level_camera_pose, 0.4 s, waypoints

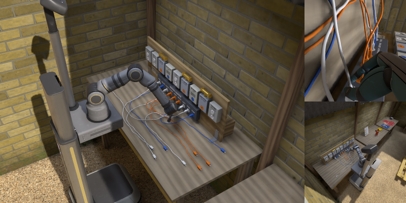R 161 1264 1484, 66 65 38, -50 0 87, 5, tips 13 27 104, 13 52 105, 5 36 62. Base. Camera 1318, -1 63 78, 100 1 0
R540816621566565538450500587005t500500500i500500500m500500500 B500500500

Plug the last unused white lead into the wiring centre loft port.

R542815621566565538450500587000t500504500i500495500
